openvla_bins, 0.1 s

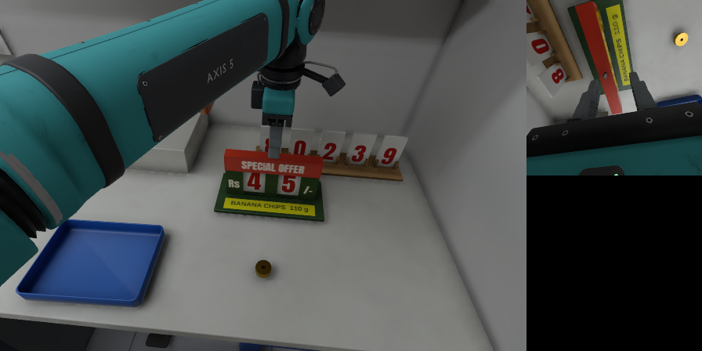R 22 -61 538, -4 73 68, -8 68 -73, 44. Camera 497, 4 -72 -69

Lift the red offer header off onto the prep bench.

128 128 131 128 128 128 103
